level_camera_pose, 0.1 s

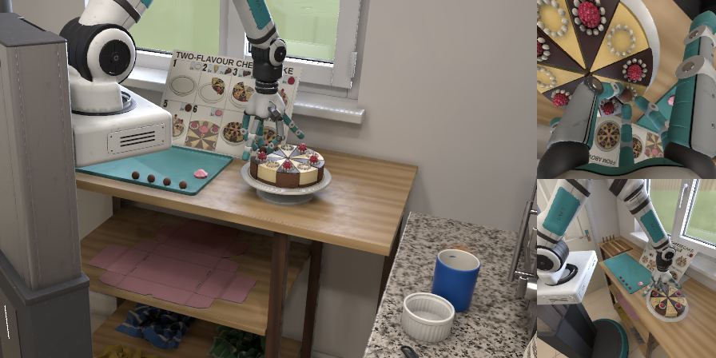R 23 603 1565, 0 100 0, -76 0 65, 27, tips 0 -21 146, 108 -35 134, 13 17 146, -13 17 146, -112 -36 130. Base. Camera 727, 2 41 91, 100 -6 0
R506651641500600500424500565027t500500500i500500500m500500500r500500500l500500500 B500500500

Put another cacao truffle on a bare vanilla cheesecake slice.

R505646641500600500424500565032t500497500i504499496m501502500r498502500l499500499
